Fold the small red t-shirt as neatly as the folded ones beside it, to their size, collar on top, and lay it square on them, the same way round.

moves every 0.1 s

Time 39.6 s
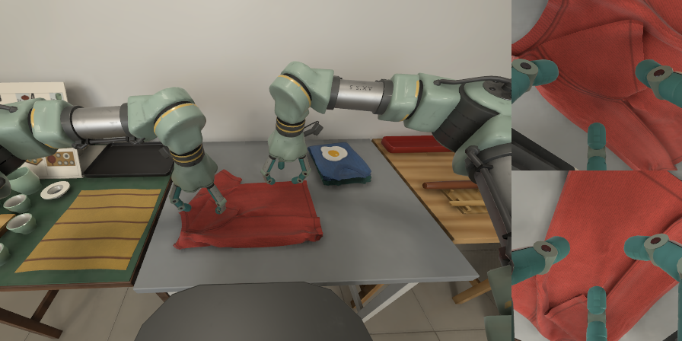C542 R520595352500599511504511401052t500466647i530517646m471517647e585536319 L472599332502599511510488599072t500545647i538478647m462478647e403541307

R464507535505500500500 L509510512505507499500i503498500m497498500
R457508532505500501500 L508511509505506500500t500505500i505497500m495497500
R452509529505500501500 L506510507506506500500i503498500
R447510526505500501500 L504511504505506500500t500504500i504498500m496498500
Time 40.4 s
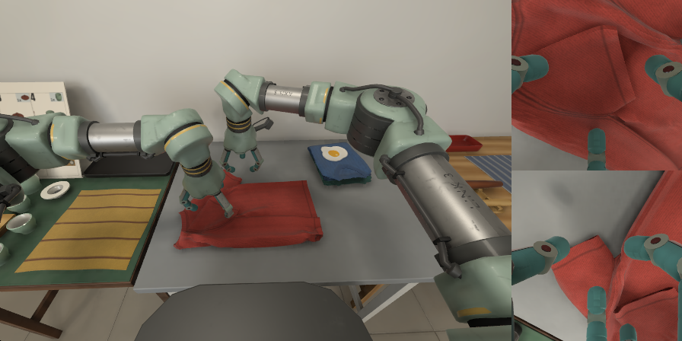C542 R490601370500598520504520402052t500466647i530517646m471517647e552541324 L475606337505598520521479596087t500552647i545474647m455474647e405546308

R459513509504500500500 L501512493
R469512505504500501500 L501512492
R478513502 L502511491
R485513500502500501500 L502509491
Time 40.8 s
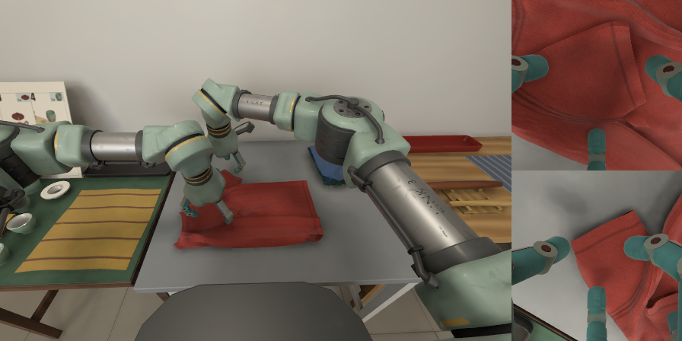C542 R479605372500597523504523403052t500466647i530517646m471517647e540544322 L475610335505598520521479596087t500552647i545474647m455474647e405548308

R490514499 L502507491
R492515498 L501506490
R494516498 L501505490
R496516499 L501504489
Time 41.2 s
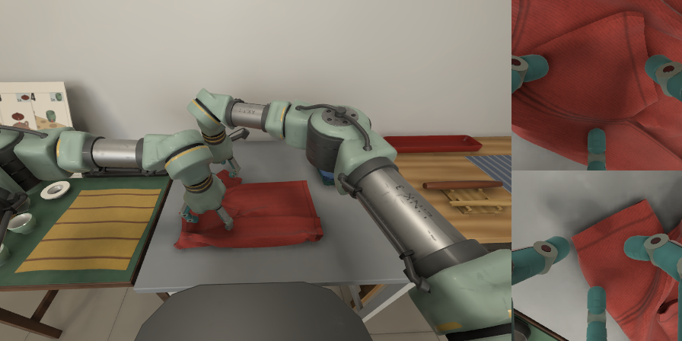C542 R476610372499597524504524403052t500466647i530517646m471517647e537548322 L476613332505598520521479596087t500552647i545474647m455474647e404550308

R498515499 L501503489
R499511498
R500506498
L501499497
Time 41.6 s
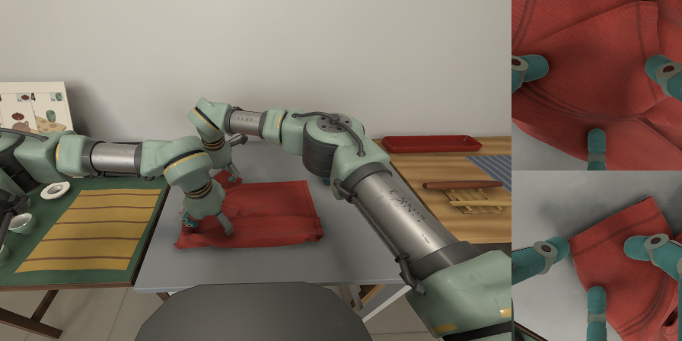C542 R475614372499597524504524403052t500466647i530517646m471517647e536551322 L476614330505598520521479596087t500552647i545474647m455474647e404551308

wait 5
R502498499
L502498499
hold
R502498499
